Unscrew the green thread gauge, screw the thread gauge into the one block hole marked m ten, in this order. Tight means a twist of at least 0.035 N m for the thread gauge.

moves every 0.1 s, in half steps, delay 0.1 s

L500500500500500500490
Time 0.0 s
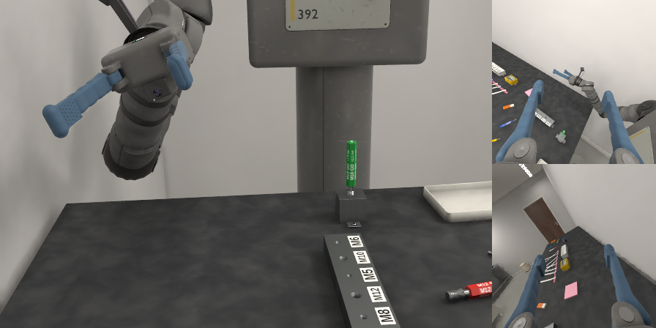C521 R465539403492507401407534510124e443593521 L553479473414529457453491588124e660522477

L490518498502504496500
L475544493505510487473
L455580489510516478500
L441614486513522469476
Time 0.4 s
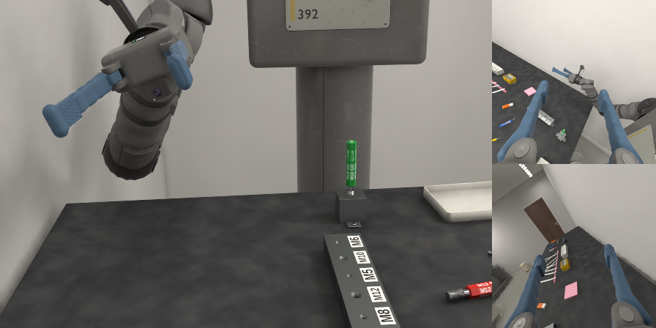C521 R465539403492507401407534510124e443593521 L550484472414534461456492589097e658523476

L434638487513526464500
L433654488512530459484
L437660493510530458500e457534474
L442664496508530458484e457534474
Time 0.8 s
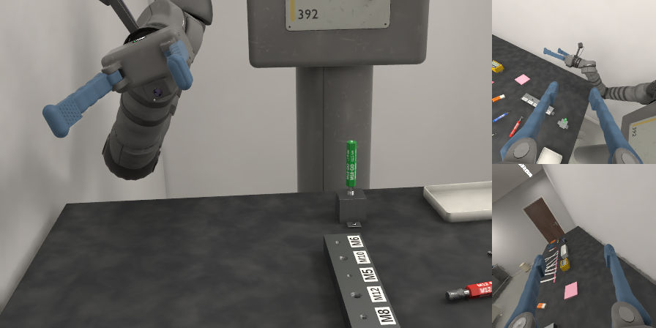C521 R465539403491507401407534510124e443593521 L539506470418553476468493595066e653528472

L450668499508528458500
L459670502505528458493
L467672506503528456500
L477672510502530455500
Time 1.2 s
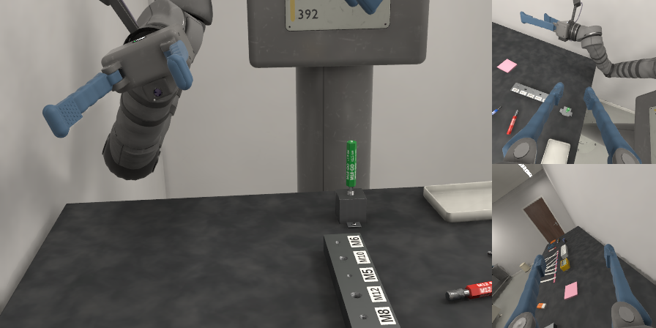C521 R465539403491507401407534510124e443593521 L532531470430570490482495598044e647533469

L487672512501532453500
L497672511498532453500
L505658512496530455500
L510632508495526462500
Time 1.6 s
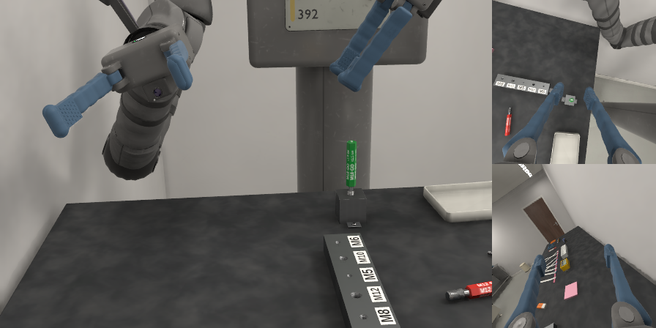C521 R465539403491507401407534510124e443593521 L530558471448585501498498600044e641535466

L511592503496520471500
L508552500
L506524500498506491500
hold
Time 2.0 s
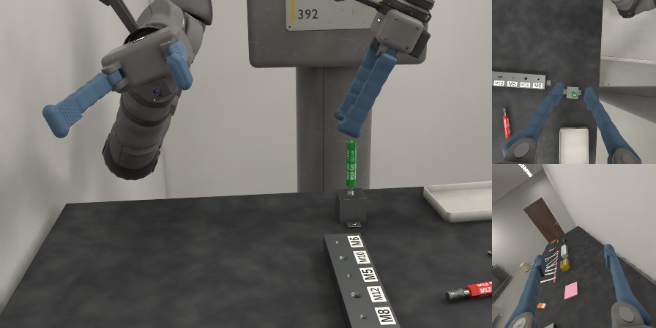C521 R465539403492507401407534510124e443593521 L532569472459591503507500600044e639534465

hold
hold
L500500500500502500496
L500508503500520500500e499508501
L501518504500544500490
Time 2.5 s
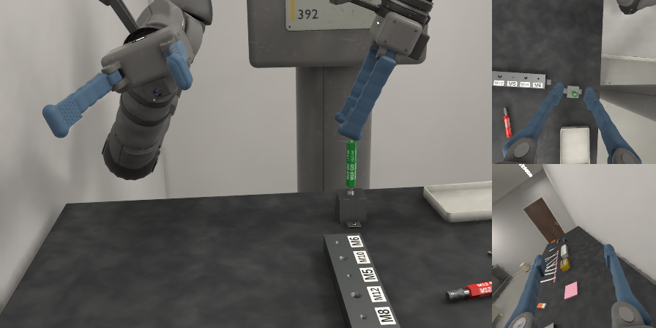C521 R465539403492507401407534510124e443593521 L532570472459591503507500600044e638534464

L501536507500574500500
L501552507500598500493
L504568507500610500500
L504574504500612500500
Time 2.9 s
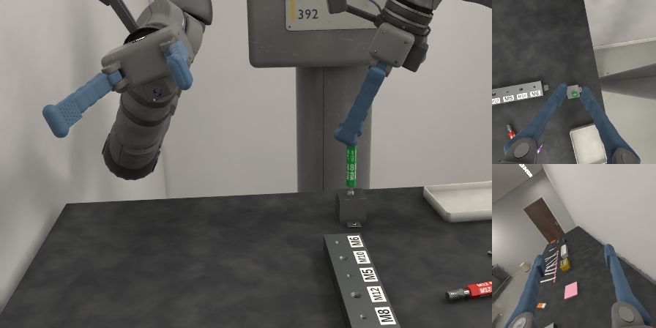C521 R465539403492507401407534510124e443593521 L532575473464592518544500590027e636534464

L504570504501598501500
L504558504501576501500
L503536503500548500500
L503520503500526500497
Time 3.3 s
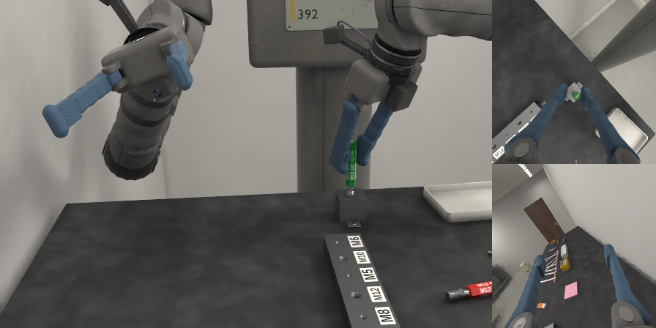C521 R465539403491507401407534510124e443593521 L533585473476591534582500558027e630533461

hold
hold
hold
hold
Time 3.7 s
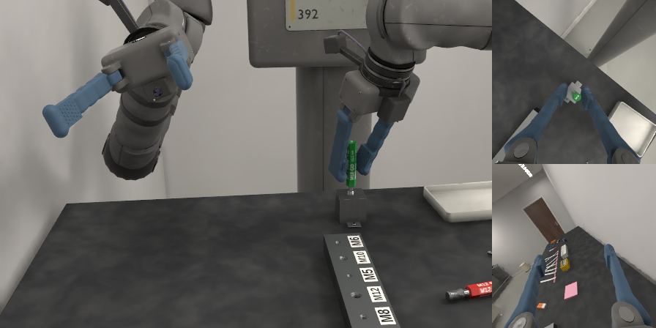C521 R465539403492507401407534510124e443593521 L533587474479591535586500552024e629533460

hold
hold
L501498501500496500500
L501498504500492500475
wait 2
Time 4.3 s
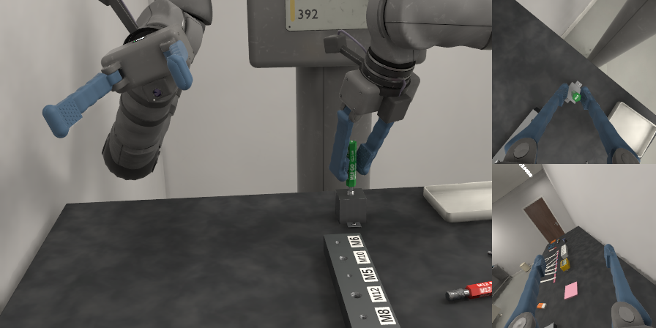C521 R465539403492507401407534510124e443593521 L533587474478591535585500553024e630533461

hold
hold
hold
L499500501500496500500
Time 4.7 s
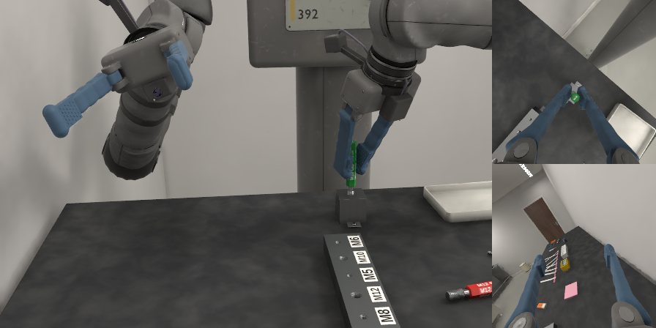C521 R465539403492507401407534510124e443593521 L533587474478591534584500554011e630533461

L497500500500472500500
L496500498500442500500e534536523
L494500497500404500500e552552536
L496500496500376500500e555560545
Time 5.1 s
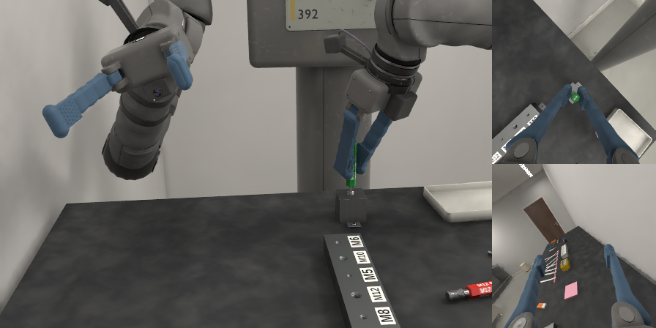C521 R465539403492507401407534510124e443593521 L533587474471591528569500572011e634537463

L496500493500356500500e546560542
L496500493500346500500e524554532
L499500493501344501500e495548515
L500500492503344503500
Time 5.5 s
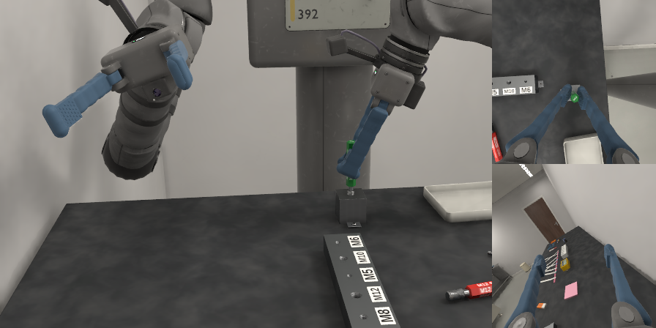C521 R465539403492507401407534510124e443593521 L532587473461592498499502600011e639545469

L502500493503354503500
L500498494503366503500e420462451
L502500496503374503500e403398429
L504500496501372501500e382356421
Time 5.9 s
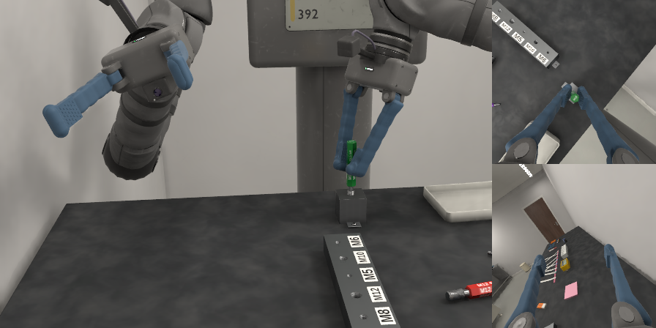C521 R465539403492507401407534510124e443593521 L533587472471592472432500573011e629543463

L506500497500368500500e360356430
L507500499500360500500e342372449
L507500499500352500500e340386467
L508500500500346500500e352398483
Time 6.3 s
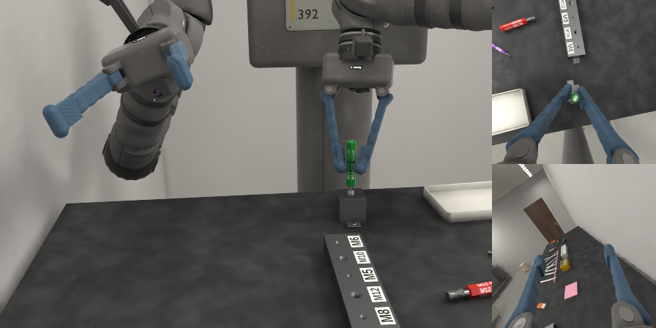C521 R465539403491507401407534511124e443593521 L534587471496592460401500510011e607522453

L508500503499346499500e374414496
L507500505497364500500e405434503
L506500503497390500514e436454504
L503500503497430500500e463472504
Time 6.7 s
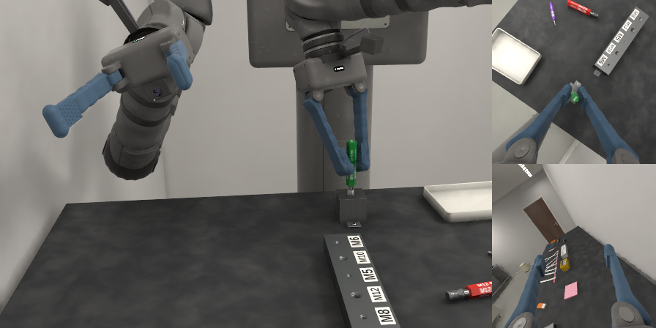C521 R465539403491507401407534511124e443593521 L535587472524592468420500440011e591511453

hold
hold
hold
L500498500500498500500
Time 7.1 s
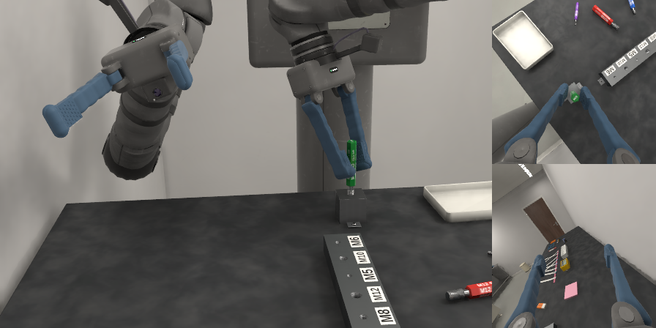C521 R465539403492507401407534510124e443593521 L535587472529591472430500428025e589509453

hold
hold
L500500500
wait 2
L499500499500528500500
L497500497500558500500
L496500496500598500500
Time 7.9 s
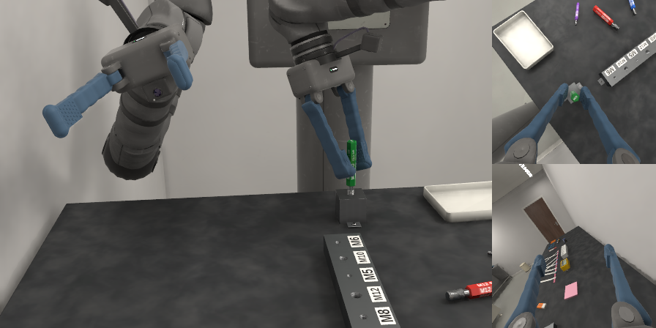C521 R465539403492507401407534510124e443593521 L535587472528591470427500432025e589508453

L494500497500626500500
L493500498500644500500
L493500501500652500500
L493500504500654500500
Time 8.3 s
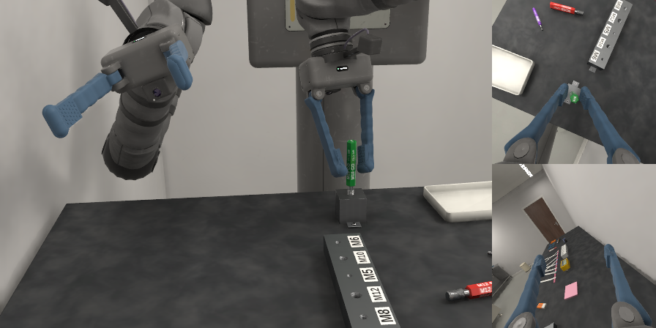C521 R465539403492507401407534510124e443593521 L534587471505591460401500489025e600501454

L493500507501656501500
L494500508501656501500e664486535
L494500508501654501500e654482544
L494498508500648503500e624474544
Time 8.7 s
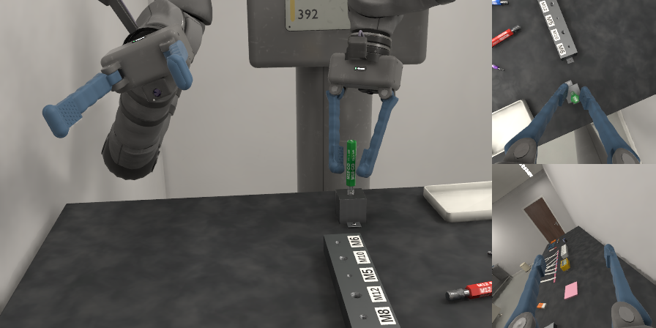C521 R465539403492507401407534510124e443593521 L533587472475592470425501566025e623499458

L495498507501638504500e585458539
L497496506501628504500
L497496503501618504500
L497496503501612504500
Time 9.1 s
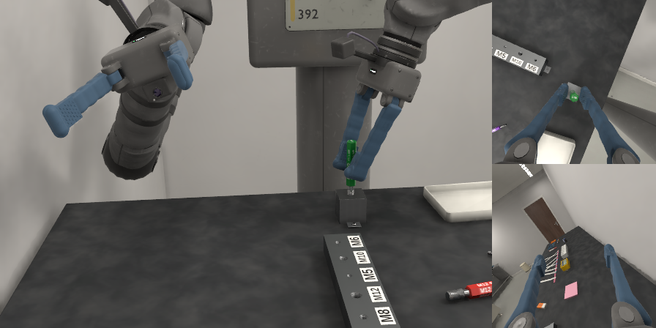C521 R465539403492507401407534510124e443593521 L533587473461592495488500599025e633492463

L499498501503610503500
L500498503501612501500
L500498506501616501500
L501498507501624501500e446530473
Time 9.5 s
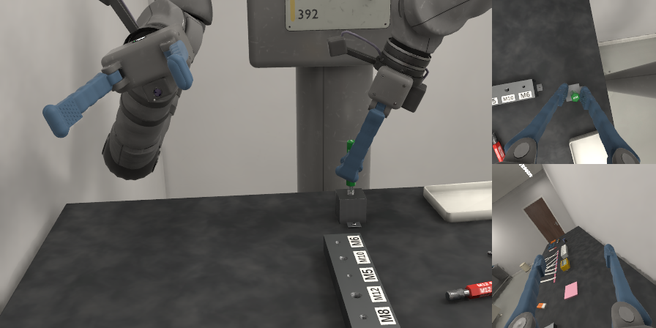C521 R465539403492507401407534510124e443593521 L533587473464592518545500589025e631492462

L502498509501634501500
L505498506501642501500
L507500507503650500500
L507498505503638500500
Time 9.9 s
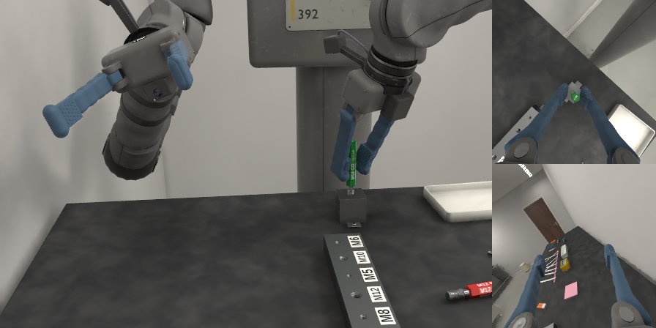C521 R465539403491507401407534510124e443593521 L533587474484592537592500540025e618495457

L506500503503618500475
L503498500500582500500
L503500500
hold
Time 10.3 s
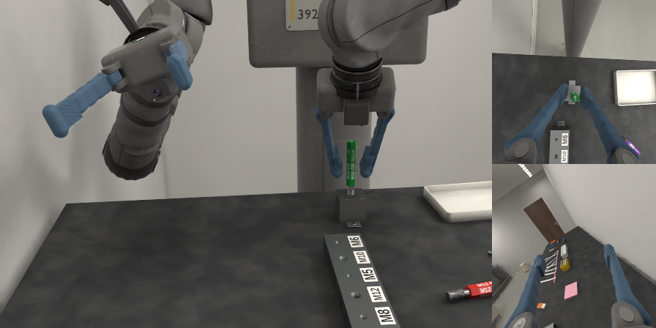C521 R465539403491507401407534510124e443593521 L534587475508591540598500481023e604493455

L501500499
hold
L499500499500500500500
L499500499500480500500
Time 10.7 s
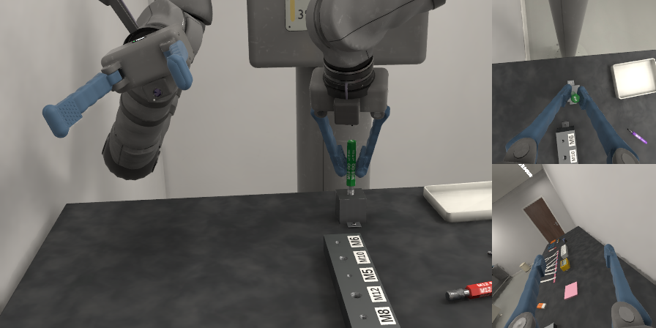C521 R465539403492507401407534510124e443593521 L534587475510591539597500476011e604493455

L497500500500452500500
L494500500500416500500e579512507
L493500498500384500500e607514514
L492500497500364500500e618510523
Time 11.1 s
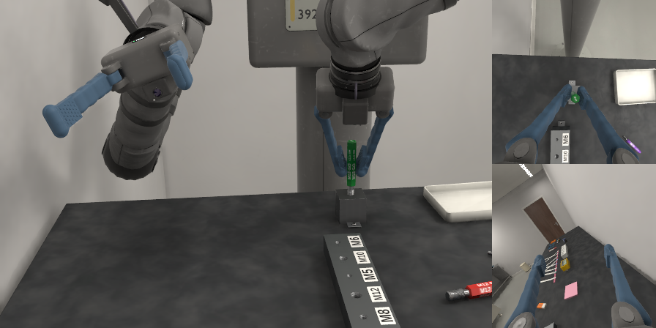C521 R465539403492507401407534510124e443593521 L534587475499591540600500502011e613495456

L493500495500356500500
L495500494501358501500
L495500494503368500500
L497500494503376500500
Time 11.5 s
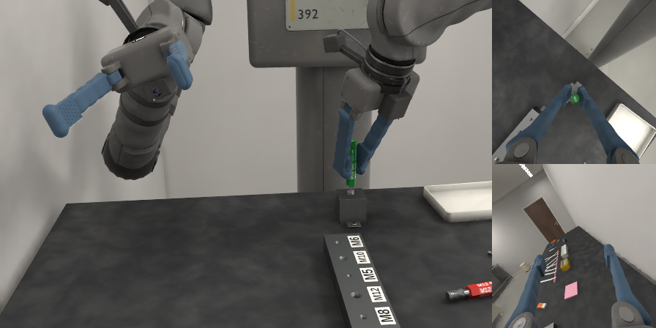C521 R465539403492507401407534510124e443593521 L533587474472592528573501569011e629495460

L499500493503382500500e542490519
L499500493503384500500
L500500494501384501500
L502500493501380501500
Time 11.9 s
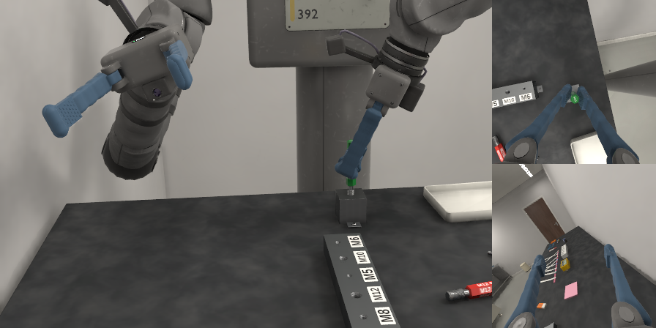C521 R465539403492507401407534510124e443593521 L532587473461592507519501598011e634493463

L503500494503376503500
L505500493503366503500
L506500495503356503500e410528463
L506500495503348503500e373520459
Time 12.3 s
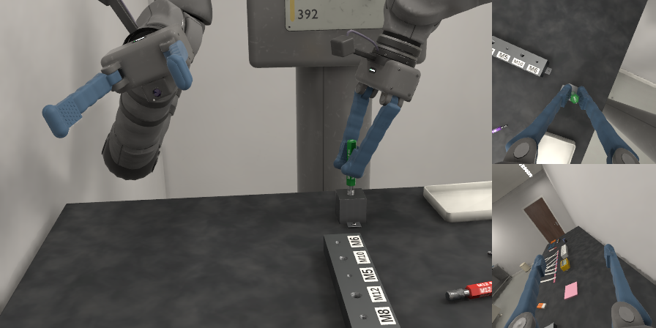C521 R465539403492507401407534510124e443593521 L532587472465592481455501589011e627497459

L507500496501344501500
L509500498500342503500
L510500499499342501500
L510500502499342501500
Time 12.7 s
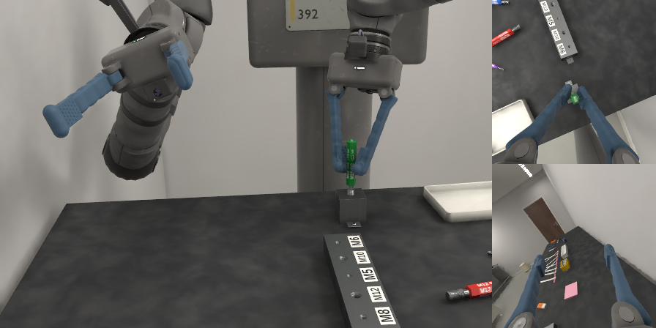C521 R465539403491507401407534510124e443593521 L533587471489592461404501529011e605500454

L508500503499342501500
L507500505499356501500
L505500506499378501514
L503500506499414501500
